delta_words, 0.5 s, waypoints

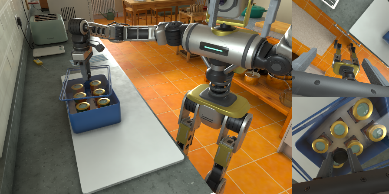R -260 435 848, 0 100 0, -8 0 -100, 33. L 205 135 499, 0 100 0, -74 0 67, 110. Base. Camera 615, 0 54 84, 100 1 0

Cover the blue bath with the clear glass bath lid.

R right 7 down 12 near 27 ccw 12 close 33 L right 1 tipaway 0
